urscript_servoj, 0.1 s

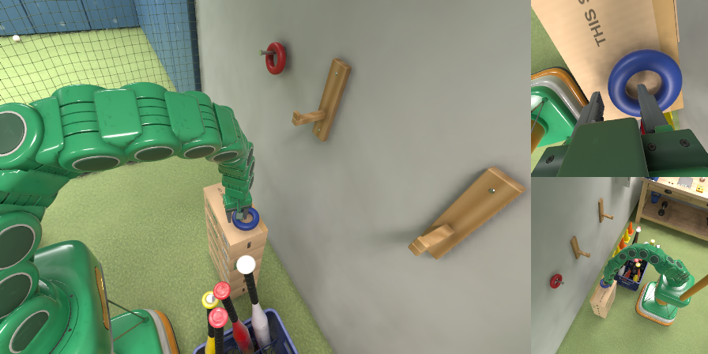R joints -46 18 29 22 -58 12 -35, 604 211 637, 0 0 -100, 99 -17 0, 50. Camera 348 -315 1498, 38 56 -73, 88 -47 10
servoj([-0.7987, 0.3222, 0.5062, 0.3925, -1.0134, 0.2008, -0.6056])
rq_move(119)

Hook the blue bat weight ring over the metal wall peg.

servoj([-0.8104, 0.3367, 0.5075, 0.3876, -0.9961, 0.1884, -0.6192])
